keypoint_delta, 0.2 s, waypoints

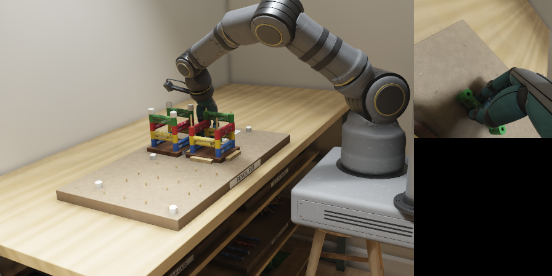R -22 388 1243, -12 98 -17, 54 21 81, 7, tips 12 29 105, 19 49 106, 2 49 105. Base. Camera 1230, -1 31 95, 100 5 0

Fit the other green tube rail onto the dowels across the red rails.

R500479500504501506496498494t500509497i500495499m500497498
